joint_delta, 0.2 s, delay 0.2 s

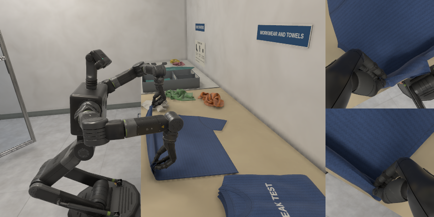R joints -43 109 51 89 104 -99 14, 385 -463 867, -77 0 -64, 64 0 -77, 0, tips 16 39 125, 21 52 126, 5 50 126, -12 47 122, -28 49 109. L joints 120 22 -91 93 113 -97 72, 422 32 956, -66 0 -75, -75 0 66, 0, tips 14 -40 123, 22 -51 126, 5 -43 124, -12 -47 122, -27 -49 109. Torso joints 165. Base. Camera 355 -1276 1458, 9 92 -37, 99 -12 -6

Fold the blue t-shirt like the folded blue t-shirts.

R457563492422538487471500t504538480i498480490m500488493r500500500l500500500 L467460483368488486407501t505469483i497522489m501506496r500499500l500499500
